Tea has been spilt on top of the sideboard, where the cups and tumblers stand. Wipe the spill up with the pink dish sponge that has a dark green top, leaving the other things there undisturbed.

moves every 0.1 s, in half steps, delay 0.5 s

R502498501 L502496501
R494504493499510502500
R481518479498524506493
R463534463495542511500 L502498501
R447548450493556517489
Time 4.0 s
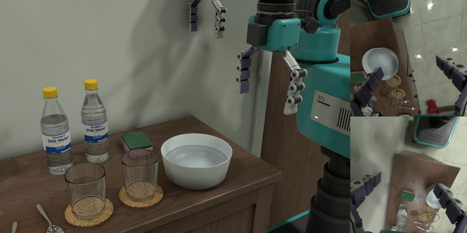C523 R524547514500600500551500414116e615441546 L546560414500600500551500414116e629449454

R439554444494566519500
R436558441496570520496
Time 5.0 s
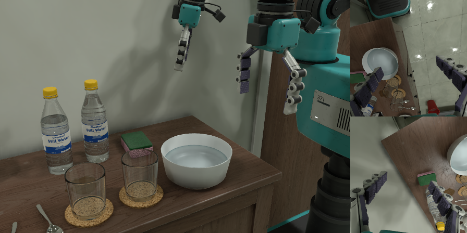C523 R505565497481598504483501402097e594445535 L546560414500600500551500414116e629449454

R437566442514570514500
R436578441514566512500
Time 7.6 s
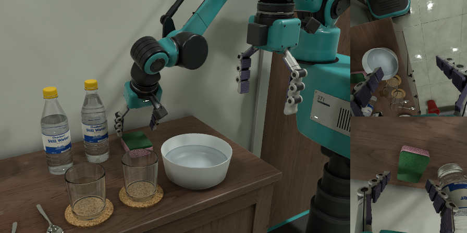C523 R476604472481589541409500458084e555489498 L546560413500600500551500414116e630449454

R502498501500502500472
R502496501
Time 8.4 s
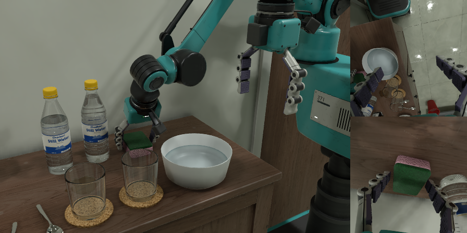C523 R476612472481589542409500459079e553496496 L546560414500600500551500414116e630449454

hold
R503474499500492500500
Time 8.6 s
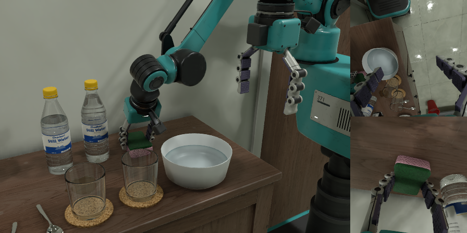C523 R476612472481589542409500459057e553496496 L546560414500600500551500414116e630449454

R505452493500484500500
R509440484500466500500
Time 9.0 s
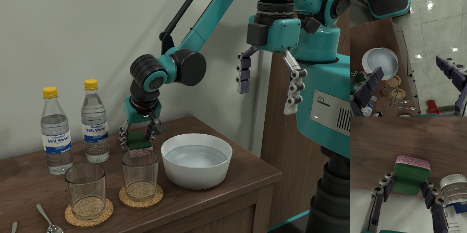C523 R476612472481589542409500459057e553496496 L546560414500600500551500414116e630449454

R516474466500430500500
R514482465500428500500
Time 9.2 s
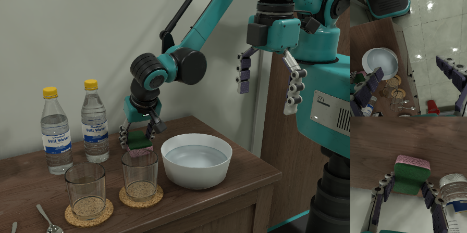C523 R476610471481589541410501456057e553496496 L546560413500600500551500414116e630449454

R512486466500428500500
R510488465500428500500
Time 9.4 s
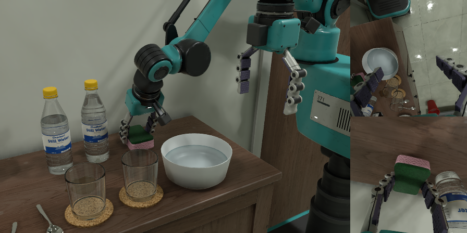C523 R476605470476589539415501447057e555491497 L546560414500600500551500414116e630449454

R506490466500428500500
R500494463500428500500
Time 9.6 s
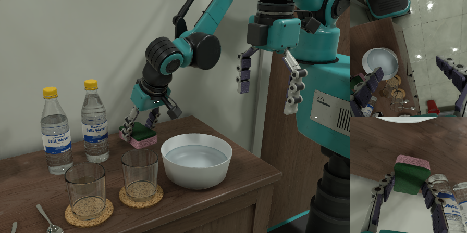C523 R478602467468589533428500431057e559485498 L546560414500600500551500414116e630449454

R494498463500428500500
R484506459498428499500
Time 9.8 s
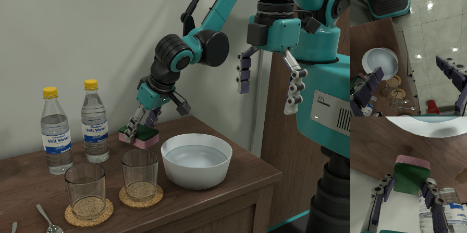C523 R479601464462589525445500417057e561481498 L546560413500600500551500414116e630449454

R478512454498428499500
R471518449498428499500
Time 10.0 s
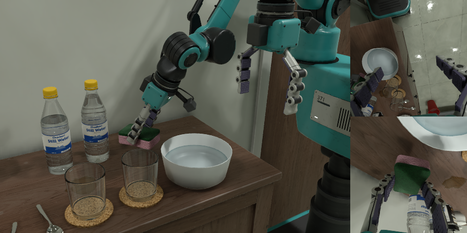C523 R480600461458589517464500407057e563478499 L546560413500600500551500414116e630449454

R467524443499430502500
R465526449499442502500
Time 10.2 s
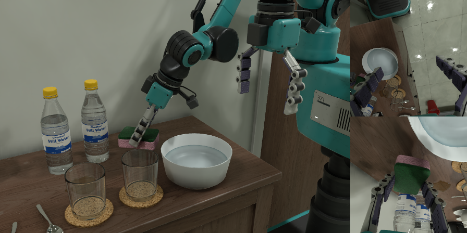C523 R479600457455589507485501401057e564477500 L546560413500600500551500414116e630449454

R470526457499456502500
R481516473500474500500
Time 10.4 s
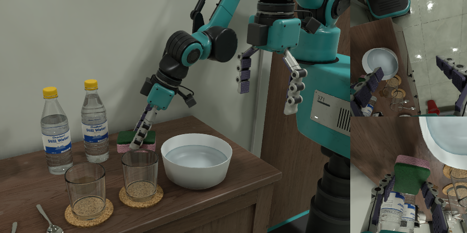C523 R478601453455589497507500400057e563476501 L546560413500600500551500414116e630449454

R492506488
hold
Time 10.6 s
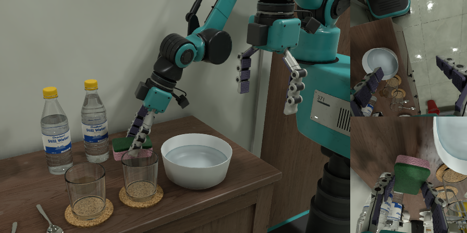C523 R475603449457589487529500404057e561478502 L546560414500600500551500414116e630449454

hold
hold
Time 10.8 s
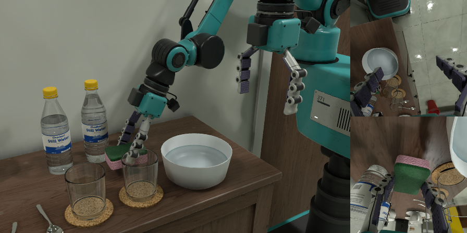C523 R472606444459589480545500411057e558482502 L546560413500600500551500414116e630449454

R492508492498494499500
R481520483498488499500
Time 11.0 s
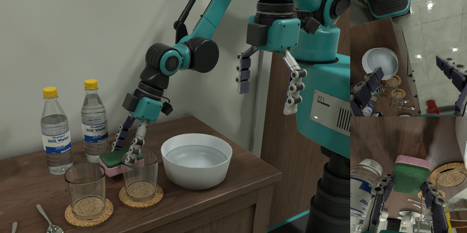C523 R470607441461589477552501414057e556485501 L546560413500600500551500414116e630449454

R473528476500488500500
R470526473
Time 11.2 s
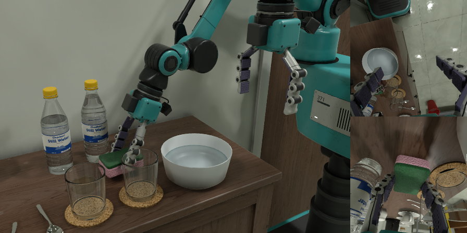C523 R470608441461589477552500415057e556485501 L546560414500600500551500414116e630449454

R469516470
R466506467
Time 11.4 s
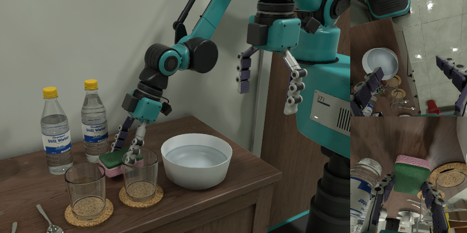C523 R470608441461589477552500415057e556485501 L546560414500600500551500414116e630449454

R461502462
R455500462
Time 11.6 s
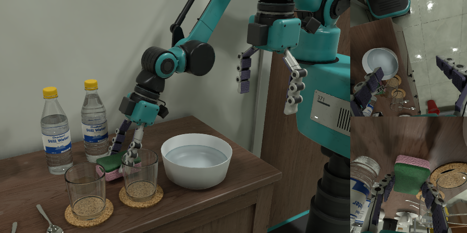C523 R468610440462589475556500417057e554487501 L546560414500600500551500414116e630449454

R452500465497502501500
R449498472497504501500
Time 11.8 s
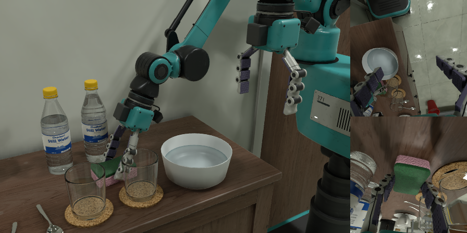C523 R465613437463589474557500418057e553491500 L546560413500600500551500414116e630449454

R446498480499504502500
R447500487499506502500
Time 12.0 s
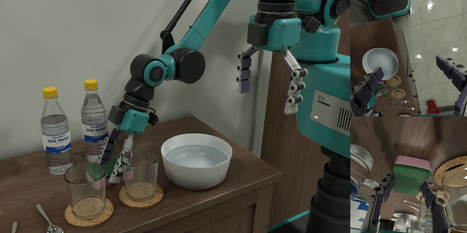C523 R462613434463589475557500418057e552495499 L546560414500600500551500414116e630449454

R454500496499506502500
R470498505499506502500
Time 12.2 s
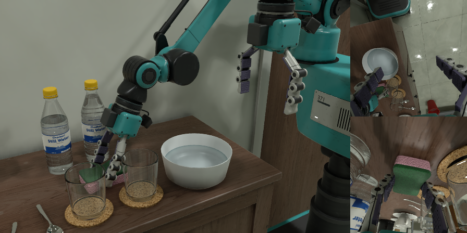C523 R458613431463589475557500418057e551498498 L546560414500600500551500414116e630449454

R492498518
R514498529499504502500
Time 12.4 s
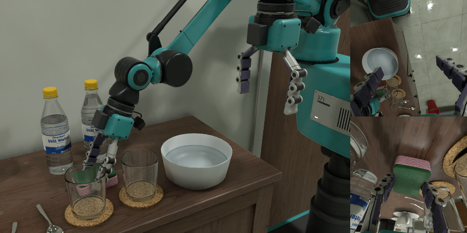C523 R454613428463589475556500417057e549502497 L546560413500600500551500414116e630449454

R530498536
R540494540
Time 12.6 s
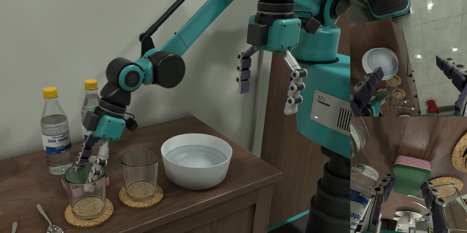C523 R449613427462589475555500416057e548506497 L546560413500600500551500414116e630449454

R548482535
R556468532501500498500
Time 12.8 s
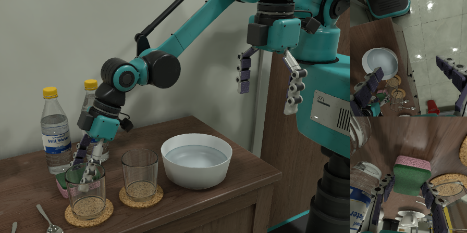C523 R447613427462589476554500416057e547509497 L546560413500600500551500414116e630449454

R569450533
R580440537
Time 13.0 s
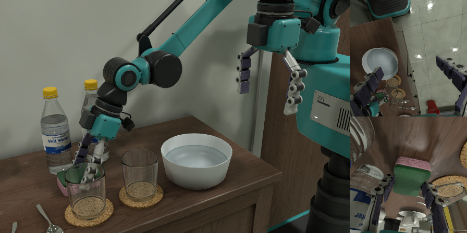C523 R448613430461589476553500415057e547507497 L546560413500600500551500414116e630449454

R577446538501502498500
R564460535500504500500
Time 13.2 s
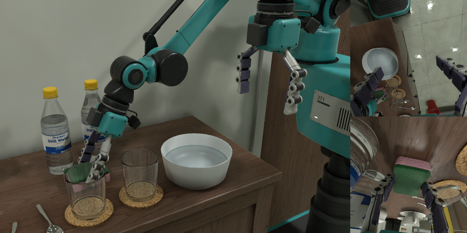C523 R452613433461589476553500415057e548503498 L546560414500600500551500414116e630449454

R538478522500506500500
hold
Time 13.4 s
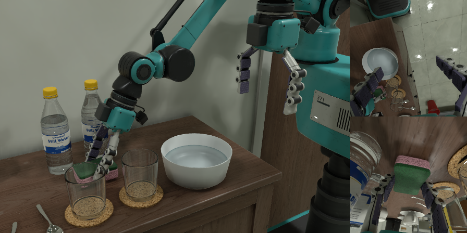C523 R456610436461589476553500415057e550497499 L546560414500600500551500414116e630449454

hold
R502496501501500498500
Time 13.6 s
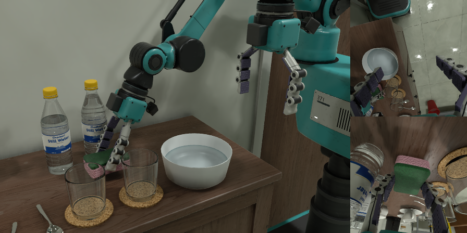C523 R463605439461589476553500415057e553489501 L546560414500600500551500414116e630449454

hold
hold
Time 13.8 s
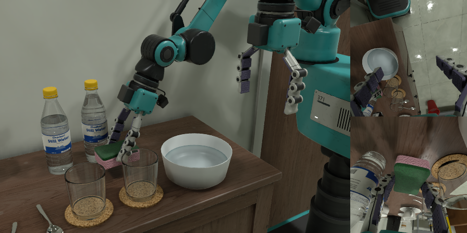C523 R469602442461589476551500414057e556483503 L546560414500600500551500414116e630449454

R518490518500512500500
R536486534500526500500
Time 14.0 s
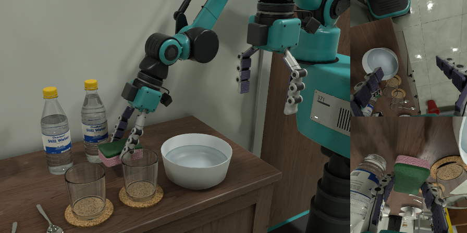C523 R470601443460589477550500414057e558481503 L546560414500600500551500414116e630449454

R547486550502544501500
R542488556502558501500
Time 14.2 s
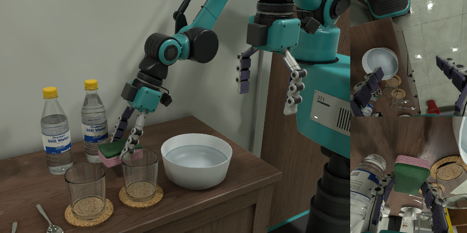C523 R470601442461589477550500414057e558481503 L546560413500600500551500414116e630449454

R532492554500568500500
R521496550500574500500
